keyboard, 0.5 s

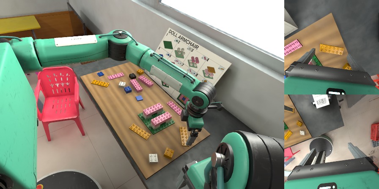R 137 374 71, 0 100 0, 39 0 -92, 110. L 236 583 410, 1 100 0, -4 1 -100, 110. Base. Camera 642, 5 69 72, 100 -8 0

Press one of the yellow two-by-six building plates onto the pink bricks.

L> f33 e1
